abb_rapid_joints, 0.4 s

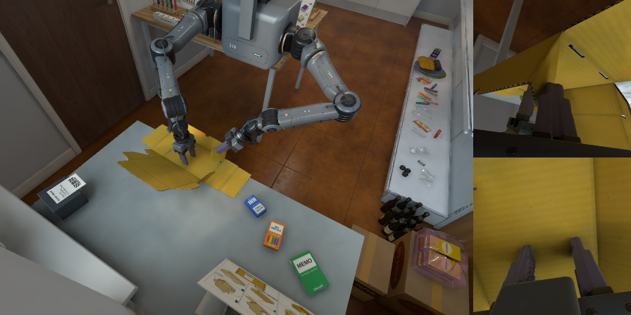R joints 82 6 -99 58 -70 3 54, 573 -7 787, 0 15 -99, 100 -2 0, 46. L joints 68 57 -91 117 -30 -17 79, 494 109 839, 42 -56 -71, 80 60 0, 0. Torso joints 346. Base. Camera 1094 488 1705, -55 -27 -79, -50 86 6
T_ROB_R: MoveAbsJ [81.6,5.6,-99.2,57.8,-70.0,3.5,53.9], vmax, fine, tool0;
T_ROB_R: g_MoveTo 46.0;
T_ROB_L: MoveAbsJ [67.6,57.1,-91.5,116.8,-29.6,-17.0,78.6], vmax, fine, tool0;
T_ROB_L: g_MoveTo 0.0;
Set_torso [345.7];
Set_base [0.0,0.0,0.0];

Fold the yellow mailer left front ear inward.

T_ROB_R: MoveAbsJ [81.0,6.0,-99.3,58.3,-69.5,3.1,54.1], vmax, fine, tool0;
T_ROB_L: MoveAbsJ [58.7,69.1,-91.7,121.6,-12.1,-17.7,70.1], vmax, fine, tool0;
Set_base [-0.1,0.0,0.0];
